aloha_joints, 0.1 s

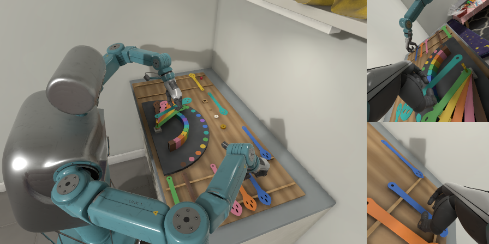R joints 118 44 -102 86 69 -59 50, 699 -253 37, 0 0 -100, 100 -1 0, 13, tips 18 27 107, 17 67 108, 6 43 74. L joints 124 57 -92 114 109 -60 -13, 513 160 108, 1 0 -100, -37 93 0, 6, tips 18 -31 106, 18 -61 107, 6 -43 71. Torso joints 124. Base. Camera 301 -587 719, 24 70 -67, 95 -32 1
[2.156, 1.000, -1.611, 1.986, 1.909, -1.046, -0.233, 0.06, 0.018, -0.031, 0.106, 0.018, -0.061, 0.107, 0.006, -0.043, 0.071, 2.053, 0.764, -1.772, 1.502, 1.208, -1.034, 0.881, 0.14, 0.018, 0.027, 0.107, 0.017, 0.067, 0.108, 0.006, 0.043, 0.074, 0.124, 0.000, 0.000, 0.000]

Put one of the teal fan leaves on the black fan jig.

[2.140, 1.006, -1.616, 2.002, 1.886, -1.033, -0.253, 0.05, 0.017, -0.032, 0.105, 0.018, -0.059, 0.107, 0.006, -0.043, 0.071, 2.053, 0.764, -1.772, 1.502, 1.208, -1.034, 0.881, 0.13, 0.017, 0.027, 0.107, 0.017, 0.066, 0.108, 0.006, 0.043, 0.074, 0.124, 0.000, 0.000, 0.000]
